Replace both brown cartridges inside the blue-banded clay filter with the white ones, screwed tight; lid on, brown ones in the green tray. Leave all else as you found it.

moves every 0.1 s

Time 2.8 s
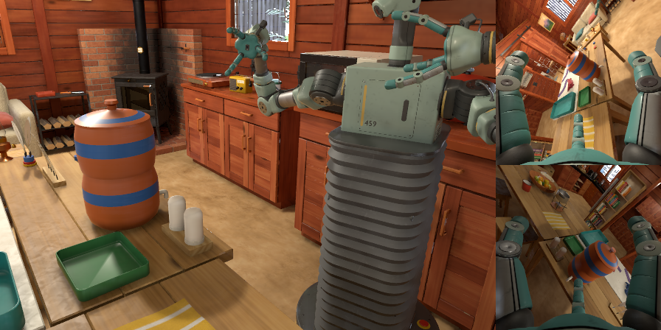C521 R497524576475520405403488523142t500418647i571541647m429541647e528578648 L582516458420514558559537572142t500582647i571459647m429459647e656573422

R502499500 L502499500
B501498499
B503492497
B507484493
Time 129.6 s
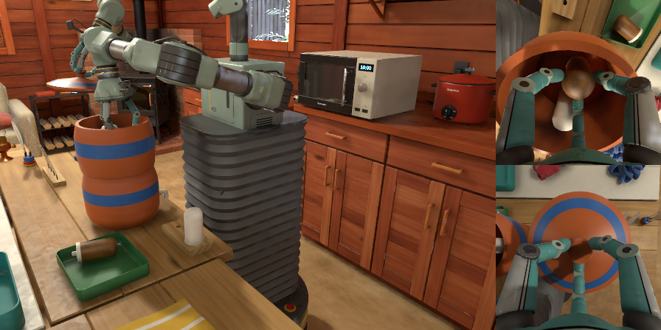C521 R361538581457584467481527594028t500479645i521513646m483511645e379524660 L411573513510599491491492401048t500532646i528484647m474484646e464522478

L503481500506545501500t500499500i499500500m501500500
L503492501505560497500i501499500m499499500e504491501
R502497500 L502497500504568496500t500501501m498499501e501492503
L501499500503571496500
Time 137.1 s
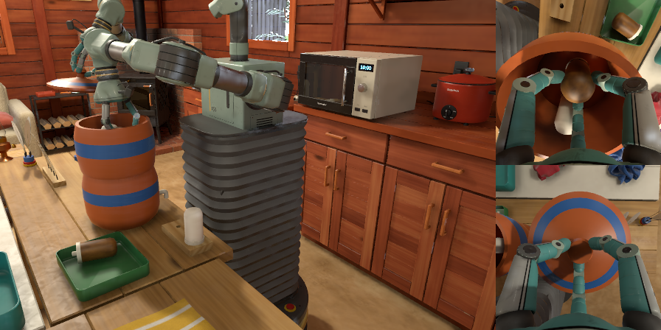C521 R361538581457584467480527594028t500479645i521513646m483511645e379524660 L411574513511599490486491401043t500528645i526484646m475484646e463523479

L502496500500493500500
hold
hold
hold
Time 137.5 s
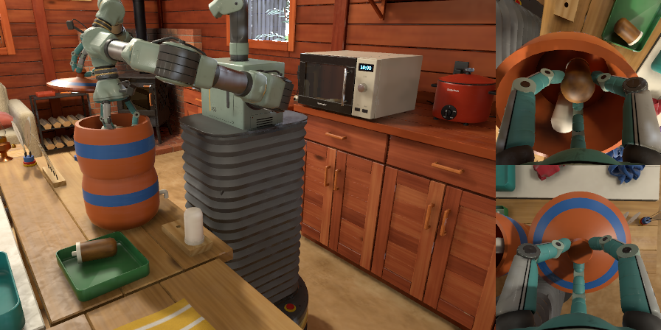C521 R361538581457584467480527594028t500479645i521513646m483511645e379524660 L411573513512599490492491401043t500528645i526484646m475484646e462523480

L502487500
L502474500
L502456500
L502442500t500468483m539524470
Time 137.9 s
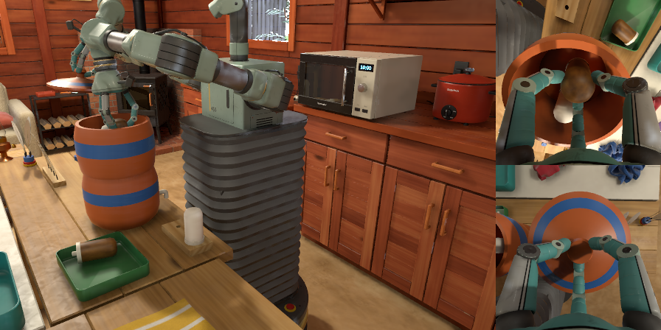C521 R361538581457584467481527594028t500479645i521513646m483511645e379524660 L411568513512599490492491401043t500528645i526484646m475484646e463518481

L503430501
L503422499499499501500
L504421490499496503500
L505428477498492505500
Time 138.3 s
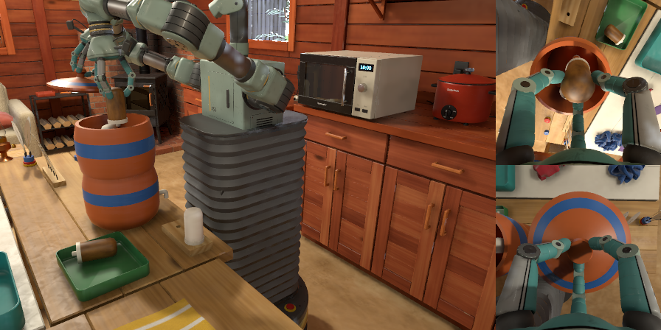C521 R361538581457584467481527594028t500479645i521513646m483511645e379524660 L411546512512599490493491401043t500529646i526484646m475485646e467502489

Rt501525485i458481468 L507450455497484509500e524478497
L509474436497477513500
L510496422497473516500
Rt501525486i459480469m540480465 L510507416498471518500
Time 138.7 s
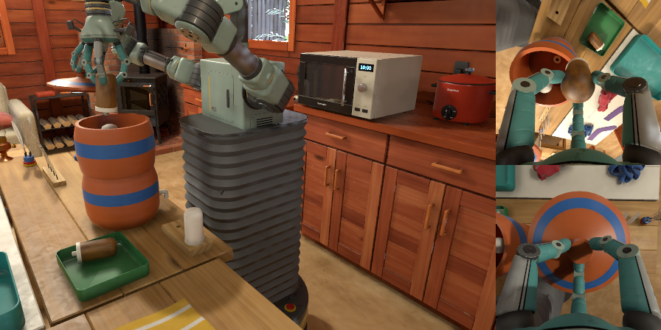C521 R361538581457584467480527594028t500480645i521514646m483511645e379524660 L413534493500599488518488402043t500529646i526484646m475485646e476497484

L510513416498470519500
L510516419499470520500
L510525423500471520500
L510535428501473521500
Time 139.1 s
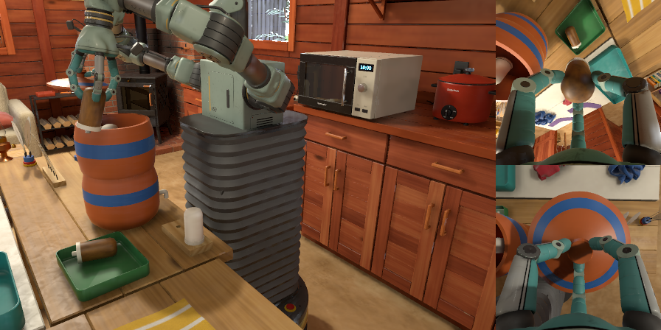C521 R361538581457584467481527594028t500480645i521514646m483511645e379524660 L414540467484598485550495414043t500529646i526484646m475485646e488508469

L509549437502476521500
L508560447502479520500
L506570463502483518500
L504575476501487516500
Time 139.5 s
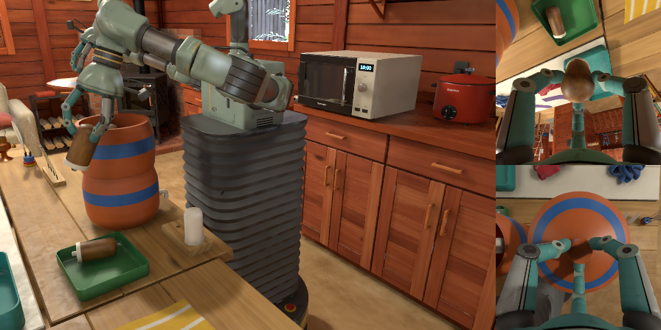C521 R362538581457584467480527594028t500480645i521514646m483511645e379524660 L416560451468593482568509427043t500529646i526484646m475485646e499527456

L503579489500491514500
L502580496500493513500
L502581500500494512500
L502580501500495512500
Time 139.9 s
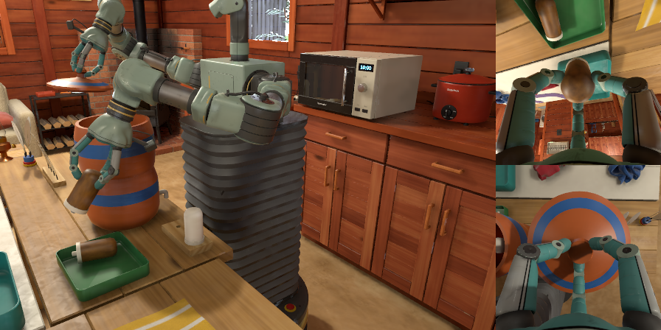C521 R362538581457584467480527594028t500480645i521514646m483511645e379524660 L415585448457587478572519433043t500529646i526484646m475485646e508548451

L503576501500495511500
L502570501500496510500
L502561501500496509500
L502550501500497507500
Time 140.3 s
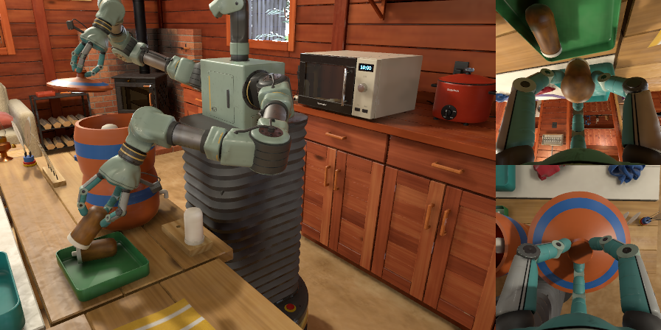C521 R362538581457584467480527594028t500480645i521514646m483511645e379524660 L415607448449582476572527436043t500529646i526484646m475485646e514565451

L502533501500498505500
hold
hold
hold
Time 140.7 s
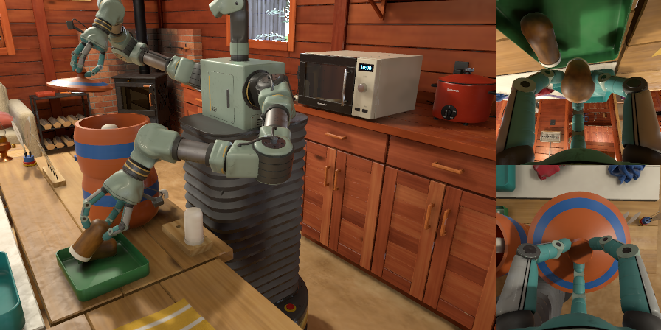C521 R362538581457584467480527594028t500480645i521514646m483511645e379524660 L415614448446581476572529437043t500529646i526484646m475485646e517571452

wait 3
L501498501
hold
hold
L501511501
Rt501524487i459479468m540481465 L501524501
L501532501
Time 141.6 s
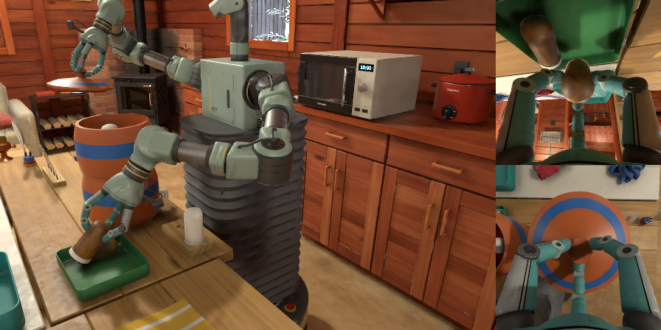C521 R362538581457584467480527594028t500480645i521514646m483511645e379524660 L415616449446581476572529437043t500529646i526484646m475485646e517573453

L501530501
L501520501
hold
hold
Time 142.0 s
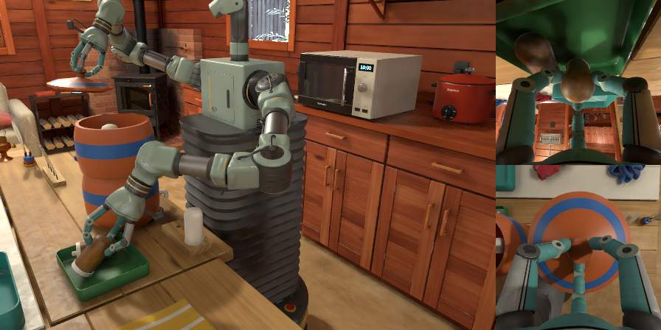C521 R362538581457584467480527594028t500480645i521513646m483511645e379524660 L415625449446581476572529437043t500529646i526484646m475485646e517578454

hold
hold
L503501501t500475489i468518481m532520480
L505504502t500491497i488507496m512508495
L508509503t500501500i501500500m499500500
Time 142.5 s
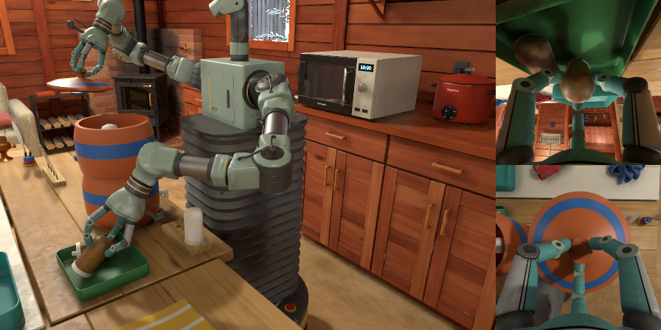C521 R362538581457584467480527594028t500480645i521513646m483511645e379524660 L415625449446581476572529437043t500529646i526484646m474485646e517578454

L511514505t500502500i502499500m499499500
L514519506t500503500i503499500m498499500
L515518506t500503500i503498500m498498500
L517503507t500509500i507496500m493496500
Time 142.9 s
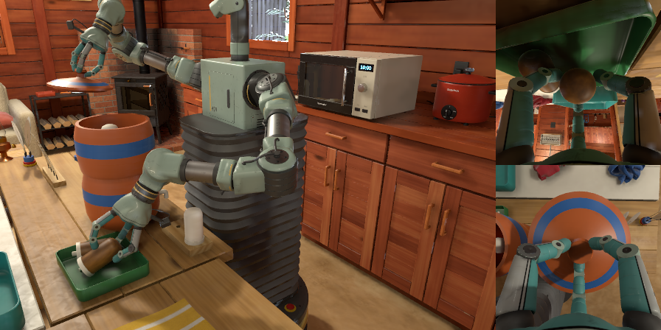C521 R362538581457584467480527594028t500480645i521513646m483511645e379524660 L419630450446581476572529437052t500533646i530482646m470483646e520580455

L518483508499501499500t500510500i507496500m492496500e513488495
L523461511497506497500t500509500i507497500m495497500e514473491
L529447514494513492500t500502500i502499500m498499500
L535438519491524487500
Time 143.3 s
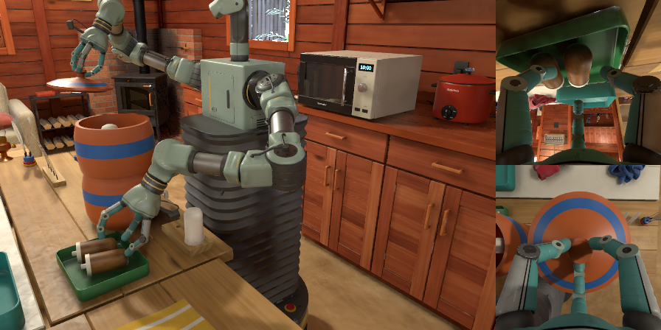C521 R362538581457584467481527594028t500480645i521513646m483511645e379524660 L425622453447581476570525433069t500543646i537479646m464479646e525575453

L540435523488534481500t500498500i499501500
L547443527486545477500i499501500
L553455531485553474500
L557473533486559474500
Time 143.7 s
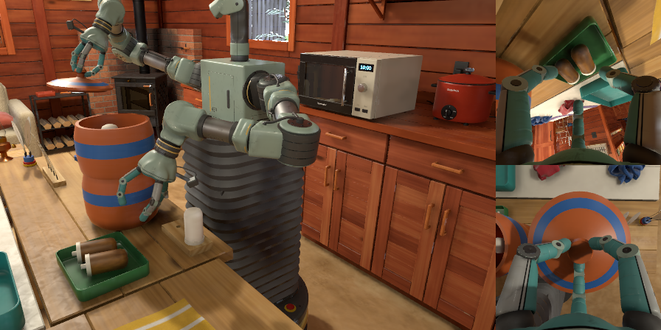C521 R362538581457584467481527594028t500480645i521513646m483511645e379524660 L436606460456588482546505411067t500542646i536479646m464479646e531559450

L558488534488561475500
L555500532491559478500
L550506529494555481500
L543508525496548484500e512490501
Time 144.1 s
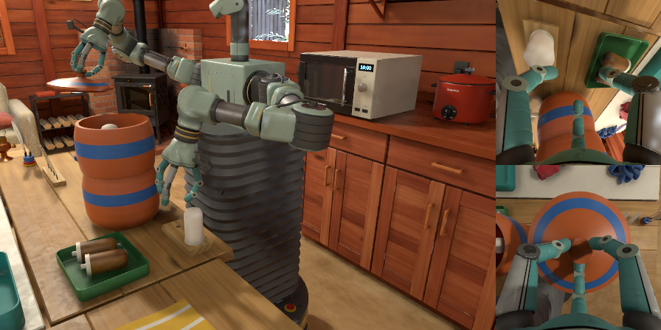C521 R362538581457584467480527594028t500480645i521513646m483511645e379524660 L456603471474596494476488404067t500542646i536479646m464479646e537552450

L535507520498540488500e509492501
L524505514499526492500
L513502508500514496500
hold
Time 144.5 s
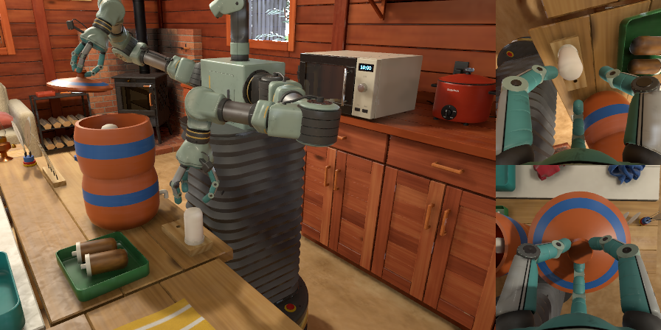C521 R362538581457584467480527594028t500480645i521513646m483511645e379524660 L465605476483599500444490418067t500542646i536479646m464479646e540550451

L502499501
hold
hold
L502510502500500500500t500497500i498501500m502501500
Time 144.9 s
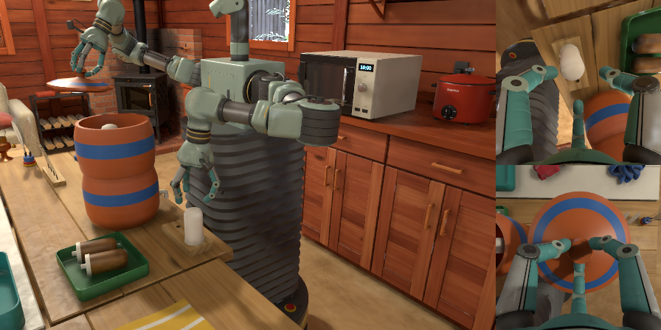C521 R362538581457584467480527594028t500480645i521513646m483511645e379524660 L465605477484599500442491419067t500542646i536479646m464479646e540550451

L503521504t500494499i492505498m508505498
L503531504t500498500i498501500m502501500
Rt501524487i458481469 L503534503t500493499i490505498m509506498
L502531502t500501501i502498501m498499501
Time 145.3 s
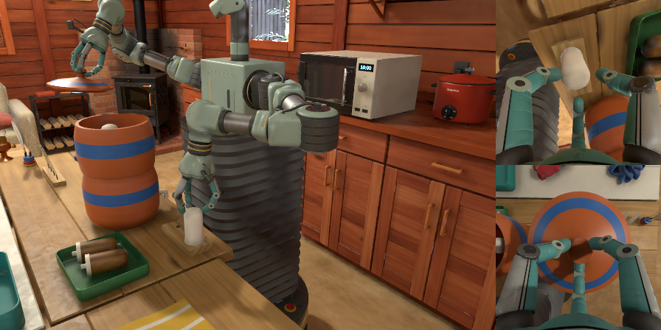C521 R362538581457584467480527594028t500480645i521514646m483511645e379524660 L466615477484599500442491419052t500535645i529483645m471483645e540554451

Rt501524487i458480468 L502525502t500502501i503498501
L501516501
hold
hold
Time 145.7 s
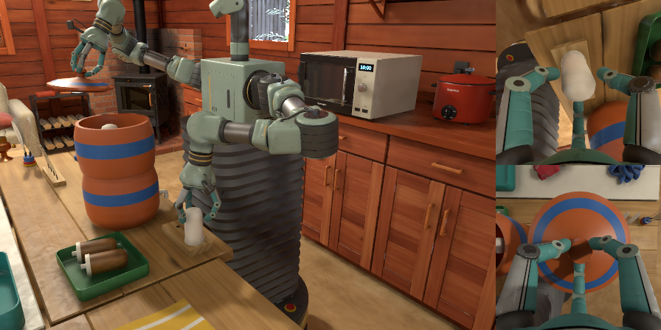C521 R362538581457584467480527594028t500480645i521514646m483511645e379524660 L466620478484599500442491419061t500538647i533481647m467481646e540557451

hold
hold
Lt500496500i497502500m503502500
Lt500495500i496503500m504502500
Lt500495500i496503500m504502500
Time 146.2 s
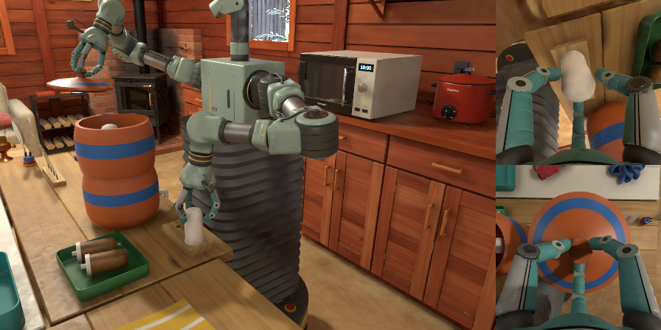C521 R362538581457584467480527594028t500480645i521514646m483511645e379524660 L466620478484599500442491419054t500534647i530482647m470483646e540557451

Lt500495500i496503500m504502500
Lt500495500i496502500m504502500
Lt500498500i496502500m504502500
Lt500501500i501500500m504502500
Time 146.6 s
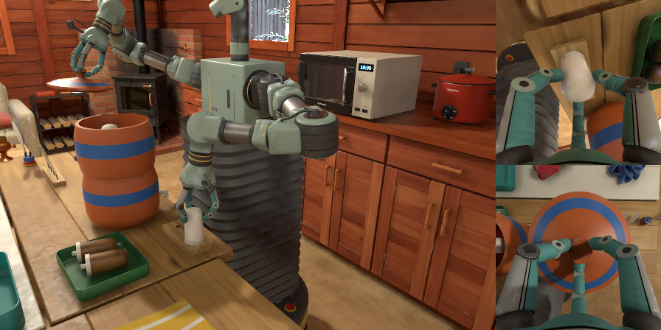C521 R362538581457584467480527594028t500480645i521514646m483511645e379524660 L466620478484599500442491419048t500532647i528484647m473484647e540557451

Lt500492497i492505497m508505497
Lt500478491i475515488m524514488
Lt500467484i461522475m536521476
L501496500t500465482i459524471m539522472
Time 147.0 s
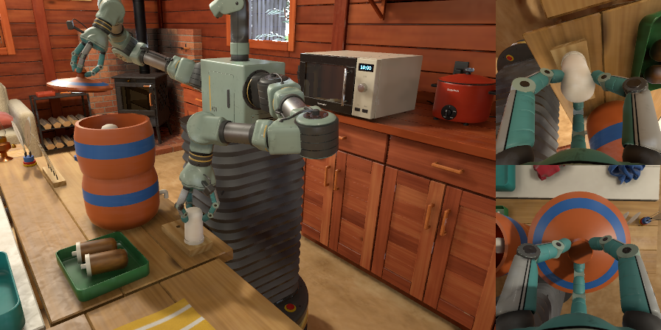C521 R362538581457584467480527594028t500480645i521514646m483511645e379524660 L466620478484599500442491419043t500529646i526484646m475486646e540557451

L501486501t500467482
L501473501500498500500
L501456501500491500500
L501441501500482500500t500468483
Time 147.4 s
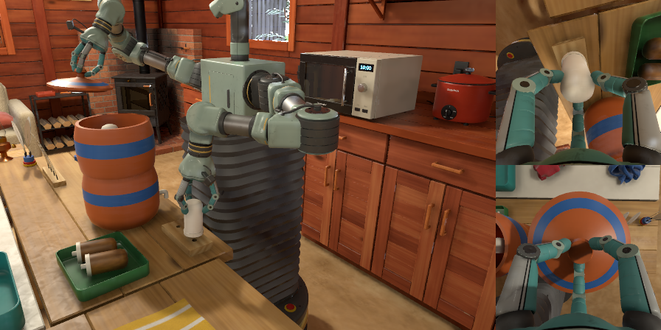C521 R362538581457584467480527594028t500480645i521514646m483511645e379524660 L466612478484599500445491417043t500528645i526484646m475485646e540554451

L501428501500473500500
L501419502500466500500e484464499
L501414502500461500500e482460499
L501412502500459500500e478456501
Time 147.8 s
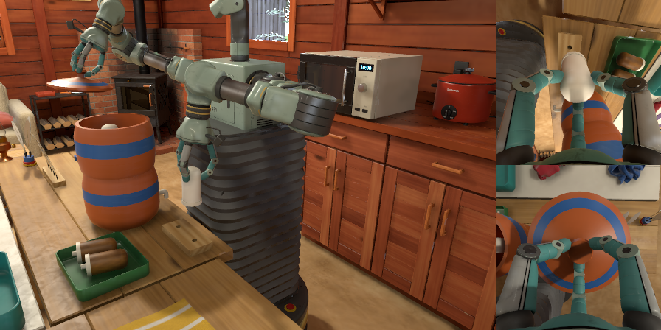C521 R362538581457584467481527594028t500480645i521514646m483511645e379524660 L466588477485599494478491403043t500528645i526484646m475485646e537545450

L501412502500459500500e476452504
L501412502500459500500
L500412502500459500500
L500412503500458500500
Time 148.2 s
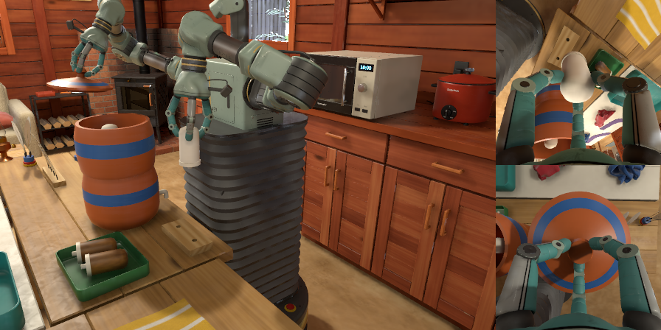C521 R362538581457584467481527594028t500480645i521514646m483511645e379524660 L466564477489599489517491402043t500528645i526484646m475485646e530529452

L495414506500456500500e476435521
L487419510500454500500e475428529
L469436521500453500500e461431534
L451456531500452500500e444441537
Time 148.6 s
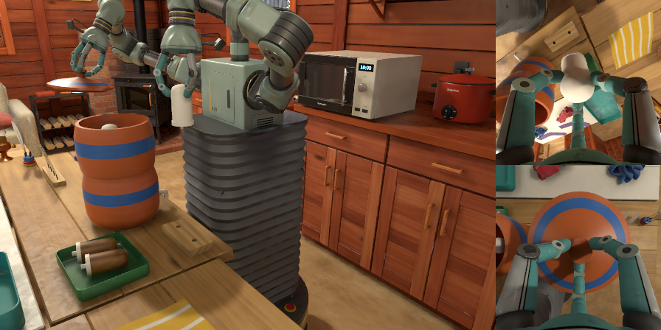C521 R362538581457584467480527594028t500480645i521514646m483511645e379524660 L461537481496599485566491425043t500528645i526484646m475485646e523508460

L437477539500454500500e427459535
L429490542499455500500
L427498544499457500500i460526470
L427501544500458501500
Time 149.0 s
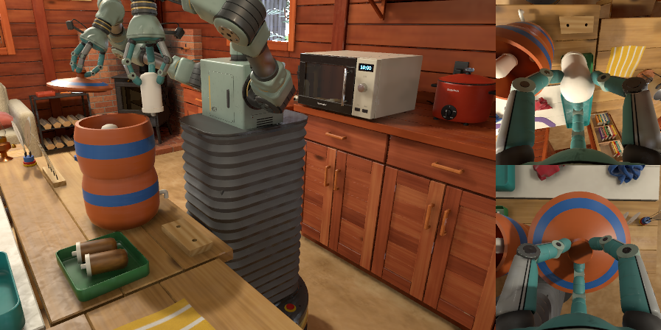C521 R361538581457584467481527594028t500480645i521514646m483511645e379524660 L438534494505599485593490465043t500528645i526484646m475485646e499497471

L428501544500459501500
L431502543500460501500
L439508538500465501500
Rt501523487i458480466 L450517532500471501500
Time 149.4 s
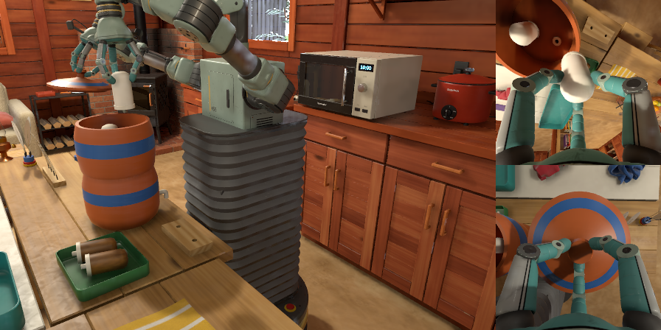C521 R361538582457584467481527594028t500480645i521514646m483511645e379524660 L417535507511599488599490506043t500528645i526484646m475485646e475497485

L467526520500480501500
L483531510
L495524503
hold
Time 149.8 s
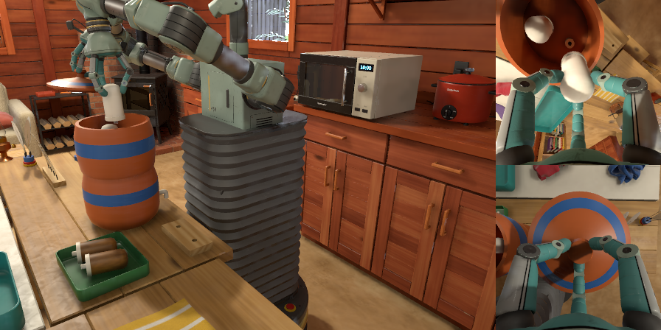C521 R361538581457584467481527594028t500480645i521514646m483511645e379524660 L410544511512599489598490519043t500528645i526484646m475485646e465504488

hold
hold
L502499501
hold
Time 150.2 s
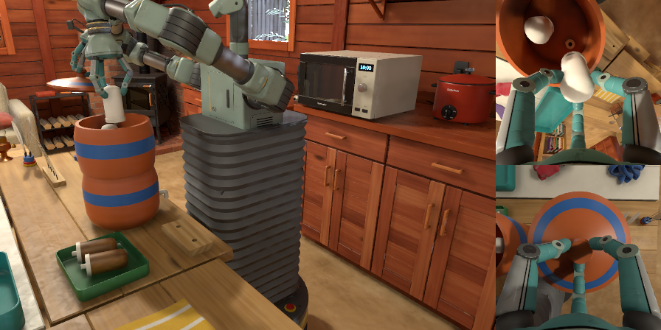C521 R361538582457584467480527594028t500480645i521514646m483511645e379524660 L410545511511599489598491519043t500528645i526484646m475485646e465505488

L502502500
L504514502
L505530505
L505546506
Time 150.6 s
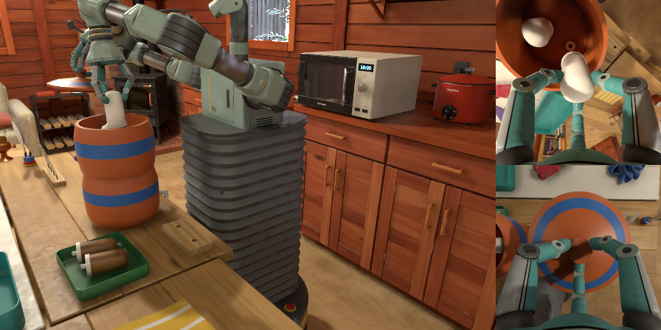C521 R362538581457584467480527594028t500480645i521514646m483511645e379524660 L410550512511599489598491519043t500528645i526484646m475485646e464508486

L505555506e487555481
L504555504e486560483
L503550502e488558486
L502539501e490546492
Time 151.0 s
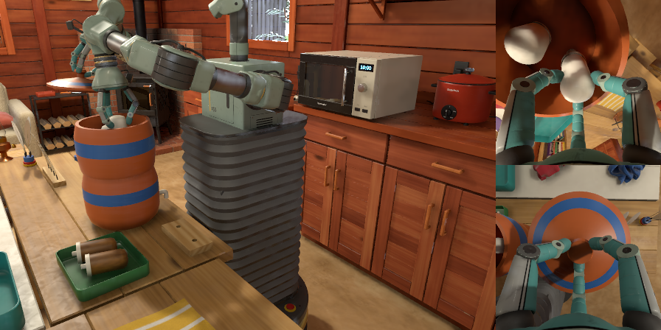C521 R361538581457584467481527594028t500480645i521514646m483511645e379524660 L411566513511599489598491519043t500528645i526484646m475485646e461525480

L502530501
L502520501500501501500
L503513501500503501500
L502506500500510500500t500469484m539522472
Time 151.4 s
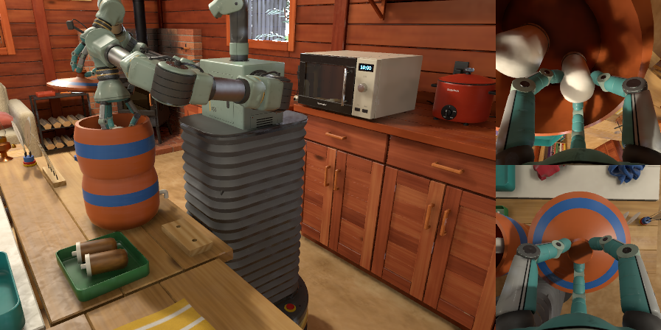C521 R361538581457584467480527594028t500480645i521514646m483511645e379524660 L411574513511599489598491518043t500528645i526484646m475485645e459534479

L502502500500517500500
L502500500500523500500
L502499501500525500500
L502499501500519500500
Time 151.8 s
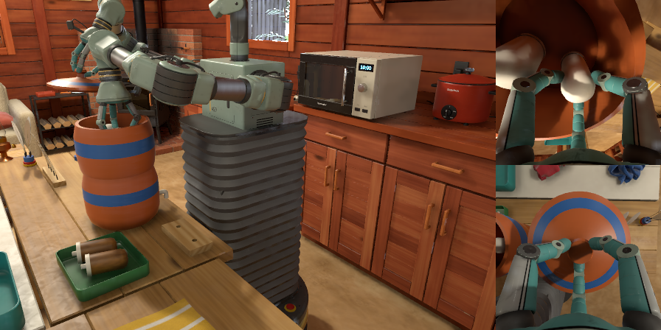C521 R362538581457584467480527594028t500480645i521514646m483511645e379524660 L411575513508599488600492495043t500529646i526484646m475486646e460533478

L502499501500512500500
Li462526471m540520472
hold
hold
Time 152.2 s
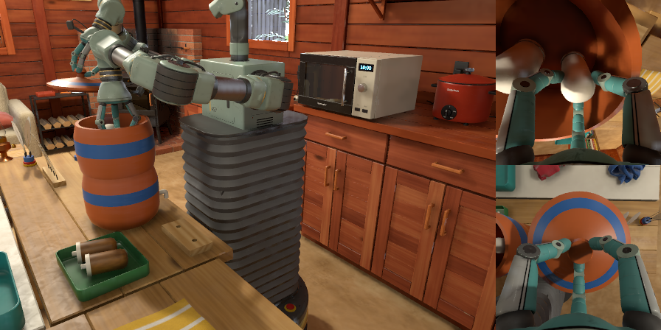C521 R361538581457584467480527594028t500480645i521514646m483511645e379524660 L411575513507599487599492488043t500529646i526484646m475486646e461533478

Lt500475489i469521481m532516481
Lt500491497i488508496m512506496
L501497501t500501500i501500500m499500500
L501484501503499501500
L501471500506495502500
L501469500506480504500i499500500
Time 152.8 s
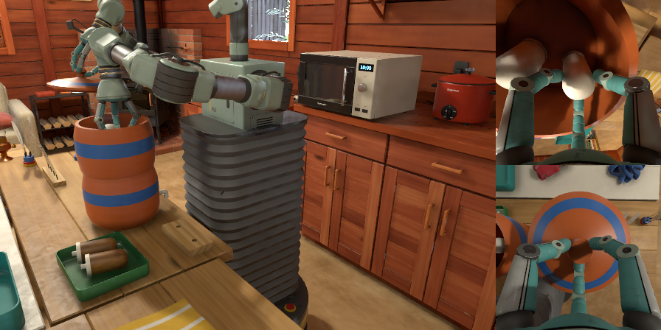C521 R361538581457584467481527594028t500480645i521514646m483511645e379524660 L411573513507599488599492488048t500532646i527484646m472485646e461531478

L501478500503466505500e500501500
L502490500501467503500t500501500i500500501m500499500e495509502
L501496500500478502500m499499501e497508501
Lt500502501i501500500m499499501e498504501
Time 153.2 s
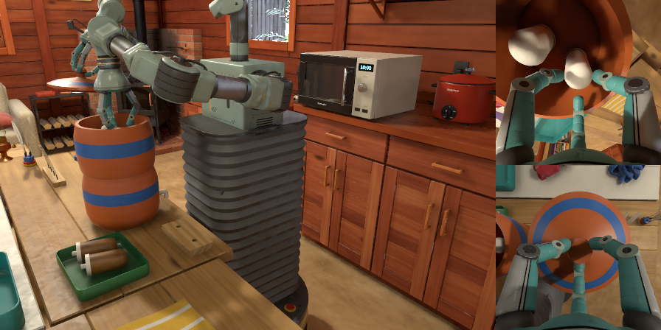C521 R362538581457584467481527594028t500480645i521514646m483511645e379524660 L411567513505600494598496519046t500531646i527484647m473485646e461532478

Lm499499501
hold
hold
Rt501523488i458479467
